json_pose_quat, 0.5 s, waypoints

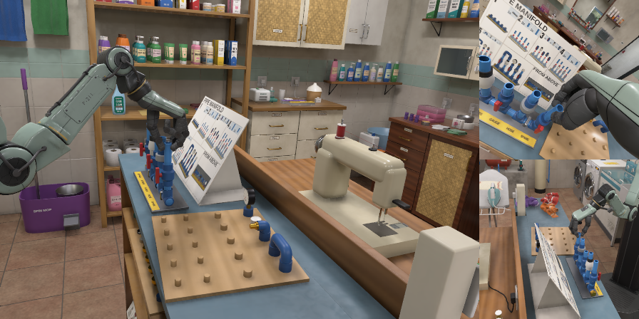R 621 -103 196, 6 -1 -100, 80 -60 5, 10, tips 19 40 148, 31 68 150, 8 71 149, -13 52 67. Camera -170 -747 500, 84 44 -32, 48 -88 6
{"arm": {"position": [0.621, -0.103, 0.196], "rotation": [0.016, 0.895, 0.445, 0.024], "gripper": 0.010, "thumb": [0.019, 0.040, 0.148], "index": [0.031, 0.068, 0.150], "middle": [0.008, 0.071, 0.149], "ring": [-0.013, 0.052, 0.067]}}

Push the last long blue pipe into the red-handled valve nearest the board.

{"arm": {"rotation": [0.014, 0.895, 0.445, 0.022], "gripper": 0.013, "thumb": [0.019, 0.038, 0.148], "index": [0.031, 0.069, 0.150], "middle": [0.008, 0.072, 0.149]}}
